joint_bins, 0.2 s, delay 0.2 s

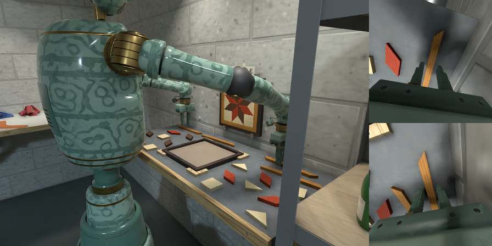R joints 76 34 -99 40 -107 78 -105, 571 -399 882, 0 0 -100, 100 -4 0, 31. L joints 71 29 -83 61 102 -91 -28, 559 238 901, 0 0 -100, 100 3 0, 31. Torso joints 412. Base. Camera -226 -869 1275, 55 79 -26, 81 -58 -2

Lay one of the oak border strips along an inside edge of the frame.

128 128 128 128 128 128 128 37 128 128 128 128 128 128 128 72 128 128 128 128
